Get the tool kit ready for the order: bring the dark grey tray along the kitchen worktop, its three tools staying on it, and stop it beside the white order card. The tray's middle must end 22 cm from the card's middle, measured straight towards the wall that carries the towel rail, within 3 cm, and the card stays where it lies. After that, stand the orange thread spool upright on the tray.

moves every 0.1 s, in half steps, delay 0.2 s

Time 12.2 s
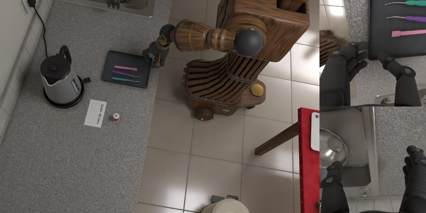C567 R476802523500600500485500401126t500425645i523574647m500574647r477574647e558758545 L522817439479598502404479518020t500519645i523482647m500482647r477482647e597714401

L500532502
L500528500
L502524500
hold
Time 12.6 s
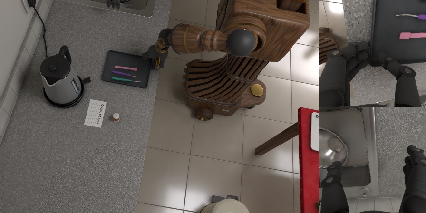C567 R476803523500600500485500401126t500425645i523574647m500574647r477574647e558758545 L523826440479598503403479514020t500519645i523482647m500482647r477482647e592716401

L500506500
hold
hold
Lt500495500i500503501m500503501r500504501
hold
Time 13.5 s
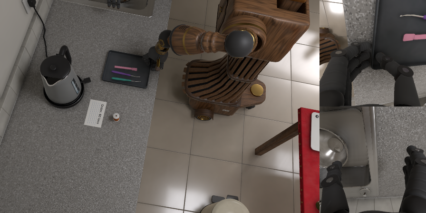C567 R477802523500600500485500401126t500425645i523574647m500574647r477574647e558758545 L523828440480598503403479514010t500515645i523487646m500487646r477487647e590717401

Lt500495500i500504500r500504500
Lt500495500i500501500m500499500r500499500
Lt500494500i500499500m500499500r500499500
L500504500t500490495i500505498m500506498r500506498
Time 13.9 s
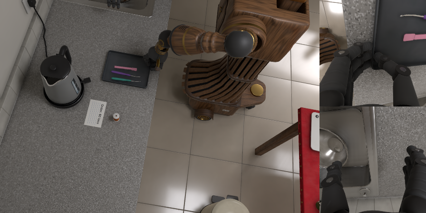C567 R477802523500600500485500401126t500425645i523574647m500574647r477574647e558758545 L523828440479598503403479514003t500511645i523491647m500491647r477491647e590717401

Lt500481489i500511495m500512495r500512495
Lt500474483i500516493m500517493r500517493
L502502496500498500500m500515493r500516493
L502498488500496502500
L499488480500494508500
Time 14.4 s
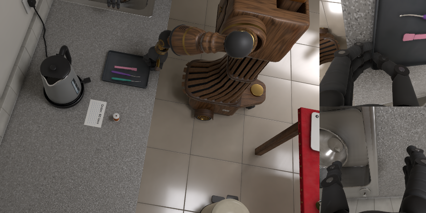C567 R476803523500600500485500401126t500425645i523574647m500574647r477574647e558758545 L523828440479598503403479514000t500508644i523492646m500492646r477492646e590717400

L501474474501492514500
L501458468501490514500
L499444464500490510500
L495440462500488506500
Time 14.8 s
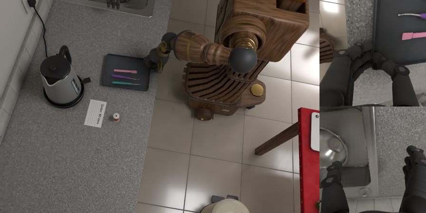C567 R476803523500600500485500401126t500425645i523574647m500574647r477574647e558758545 L523824436472596503404472509000t500508644i523492646m500492646r477493646e596724390

L492444458498488504500
L490458452498488502500
L490478448498486500500
L484492443498486500500
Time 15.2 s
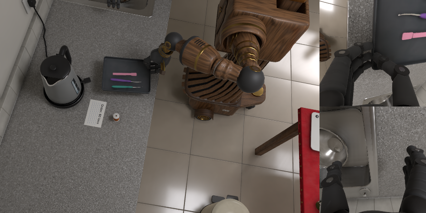C567 R476803523500600500485500401126t500425645i523574647m500574647r477574647e558758545 L521814428468595501405468502000t500508644i523492646m500492646r477493646e606737377

L478498435498488500500
L472500433498490500500
L466500433498494502500
L464498435
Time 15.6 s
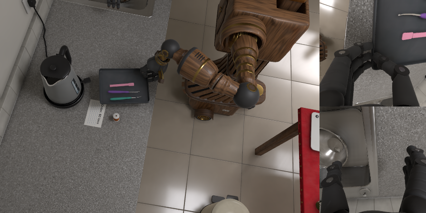C567 R476803523500600500485500401126t500425645i523574647m500574647r477574647e558758545 L517811414469595498405469492000t500508644i523492646m500492646r477493646e607753369

L466496435
L468496435
L468498433498502500500
L468498433498506500500
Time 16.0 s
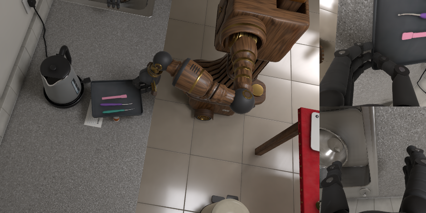C567 R476803523500600500485500401126t500425645i523574647m500574647r477574647e558758545 L509811399469595497406469490000t500508644i523492646m500492646r477493646e606762366

L470496433498506502500
L474498433500504502500
L473498431500504502500
L473498429498504502500
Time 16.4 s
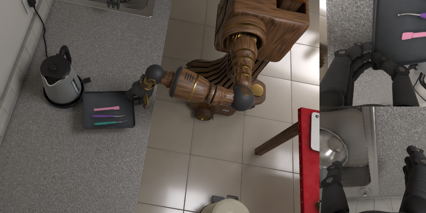C567 R476803523500600500485500401126t500425645i523574647m500574647r477574647e558758545 L503811386469595498405469493000t500508644i523492646m500492646r477493646e604758368

L475496431498504502500i500515493
L475496431
L475496429498502502500
L475502431
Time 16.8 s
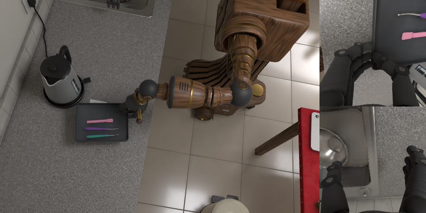C567 R476803523500600500485500401126t500425645i523574647m500574647r477574647e558758545 L496811369469595500405469496000t500508644i523492646m500492646r477493646e601753370

L476508433498498502500
L474520437498496502500
L472532443498496502500
L472542449498494502500
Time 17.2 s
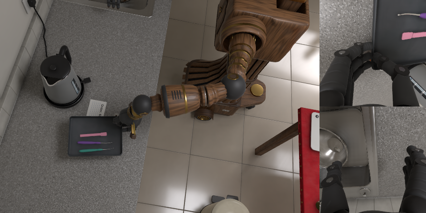C567 R476803523500600500485500401126t500425645i523574647m500574647r477574647e558758545 L491812355469595500405469497000t500508644i523492646m500492646r477493646e593748375

L470546453498490502500
L472544459498488500500
L475536467500490496500
L477526475500490494500
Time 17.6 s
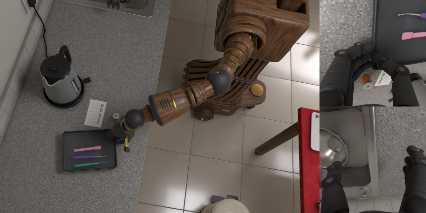C567 R476803523500600500485500401126t500425645i523574647m500574647r477574647e558758545 L484822343469595498405469491000t500508644i523492646m500492646r477493646e580750380

L479514483500492494500
L486504489500494496500
L490500492
hold
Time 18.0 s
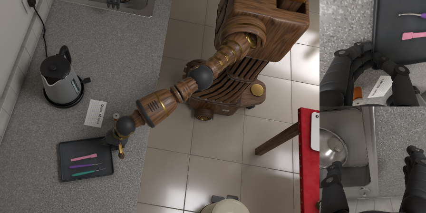C567 R476803523500600500485500401126t500425645i523574647m500574647r477574647e558758545 L479828338474597496405474485000t500508644i523492646m500492646r477493646e566758388

L498500498
Lt500476485i500515493m500515493
hold
hold
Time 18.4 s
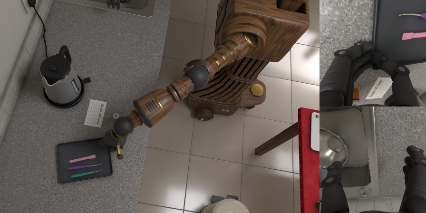C567 R476803523500600500485500401126t500425645i523574647m500574647r477574647e558758545 L478828337475597496405474484000t500508644i523492646m500492646r477493646e562761390

hold
hold
L504498498
hold
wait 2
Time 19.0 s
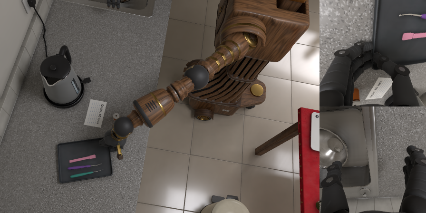C567 R476803523500600500485500401126t500425645i523574647m500574647r477574647e558758545 L478828337475597496405474484000t500508644i523492646m500493646r477493646e562761390

L500498500500498500500t500487494i500508497m500507497r500507497
L500496500t500499500i500501500m500501500r500501500
L500494500t500501500i500498500m500498500r500499500
L500492500t500502500i500497500m500497500r500497500
L500480502t500503499i500496500m500496500r500496500
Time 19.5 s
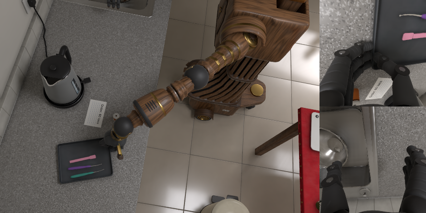C567 R476803523500600500485500401126t500425645i523574647m500574647r477574647e558758545 L479828337475597496405475483000t500509645i523492646m500492646r477492646e562761390

L502466504500502500500t500508499i500492500m500492500r500491500
L502468506498506500500t500517500i500484500m500484500r500484500
L502476510496512498500t500520500i500482500m500482500r500481500
L503482516494520496500
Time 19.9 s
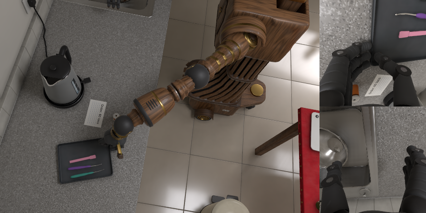C567 R476803523500600500485500401126t500425645i523574647m500574647r477574647e558758545 L478825337475597496405474483005t500512645i523489646m500489646r477489646e563760390

L505484520494528496500t500509500m500492500
L505484526492532496500
L507484530488534496500
L505486532484534497500
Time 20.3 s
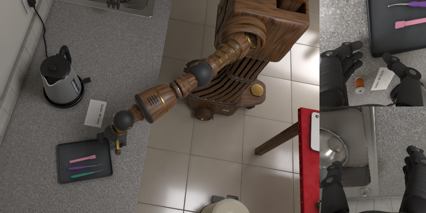C567 R476803523500600500485500401126t500425645i523574647m500574647r477574647e558758545 L479820340476597496403476499042t500531645i523471646m500471646r477470647e565755390

L505486534484532497500
L505488538482530497500i500499500
L505488540482530497500
L505486540482530497500
